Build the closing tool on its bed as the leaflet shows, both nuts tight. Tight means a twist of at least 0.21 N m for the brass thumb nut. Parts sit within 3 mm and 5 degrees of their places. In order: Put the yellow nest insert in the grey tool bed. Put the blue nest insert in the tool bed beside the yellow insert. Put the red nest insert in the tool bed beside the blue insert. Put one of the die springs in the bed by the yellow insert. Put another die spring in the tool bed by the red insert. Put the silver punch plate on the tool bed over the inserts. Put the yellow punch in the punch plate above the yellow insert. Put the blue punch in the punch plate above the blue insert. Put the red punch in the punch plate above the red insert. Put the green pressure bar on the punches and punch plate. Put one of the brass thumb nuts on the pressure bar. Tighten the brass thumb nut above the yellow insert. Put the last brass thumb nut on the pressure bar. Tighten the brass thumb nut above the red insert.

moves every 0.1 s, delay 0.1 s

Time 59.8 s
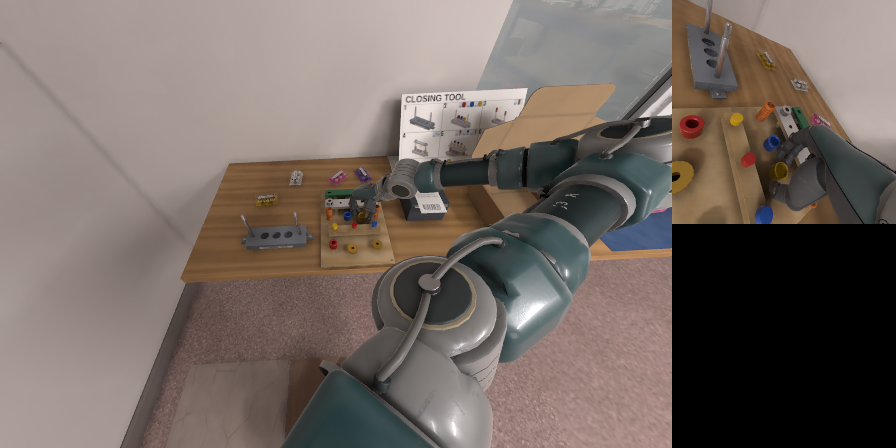C550 R520639368500600499431501572032t515524624i524570626m506570625r490540566l479539560e589548306 E446550

hold
hold
hold
hold
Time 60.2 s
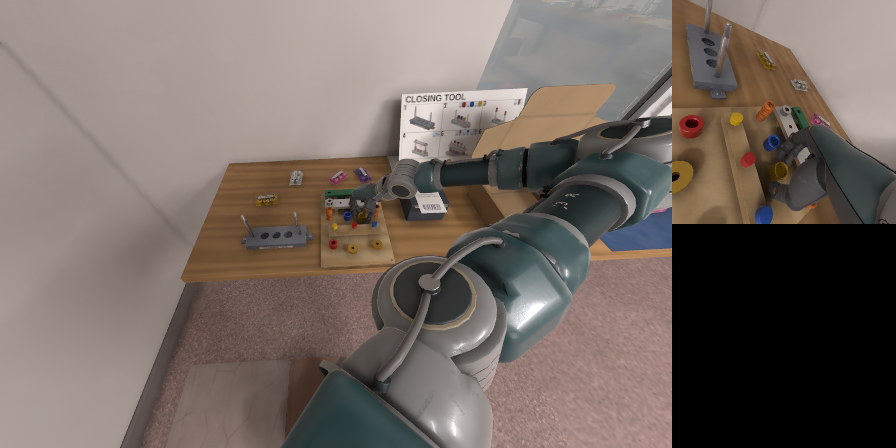C550 R520639368500600499431501572032t515524624i524570626m506570625r490540566l479539560e589548306 E446550

Rt500506500i500494500m500495500
hold
Rt500506500i500494500m500495500
Rt500505500i500494500m500495500
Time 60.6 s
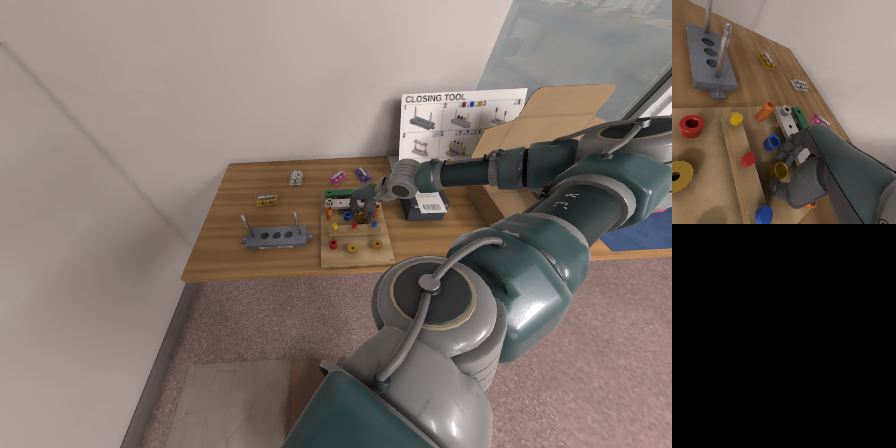C550 R520639368500600499431501572022t515528625i524565626m506566625r490540566l479539560e589548306 E446550

Rt499500500i500494500m500497500
Rt500502499i500498499m500499499
Rt500508498i499497499m500497499r500500499l500500499
Rt501514496i499496498m500495498r500500497l500500497
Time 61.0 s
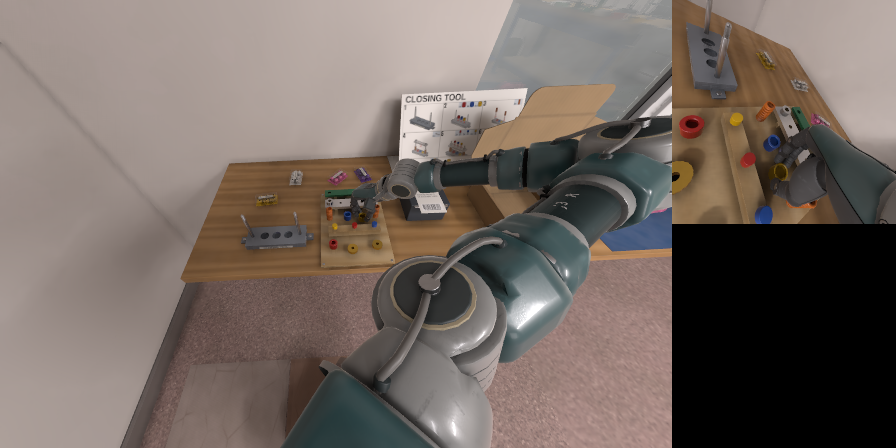C550 R520639368500600499431501572020t515528625i524562626m507564625r490540566l479539560e589548306 E446550

R494498495t501512497l501500497
R494486495r500500497
R491472495499500499500i499495499m499494498r500500497l501501497
R487462495498499498500r500500497e506491487
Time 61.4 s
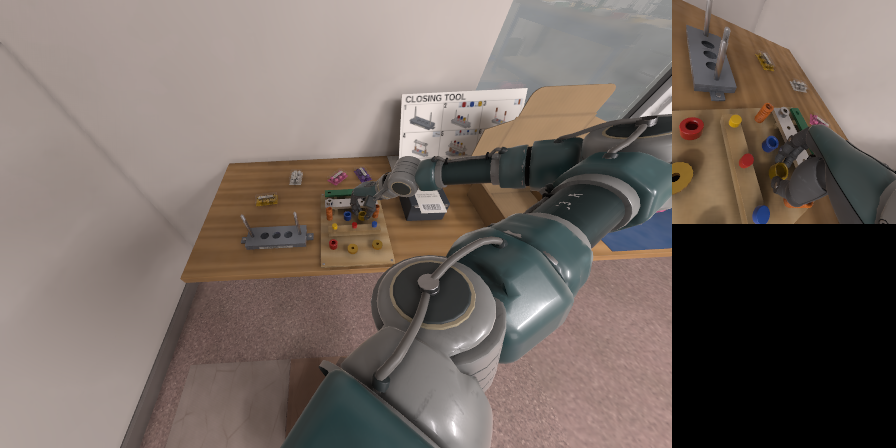C550 R520634368500600499431501572018t515530624i524562625m507564626r490540563l479539557e589545304 E446550

R480457494497499497500t502511497i499494498r500500497l500500498
R472457492497498497500r500500497l500500498
R466460490496499497500t502512497l500500498
R462464489496499497500t501512497r500501498l500501498
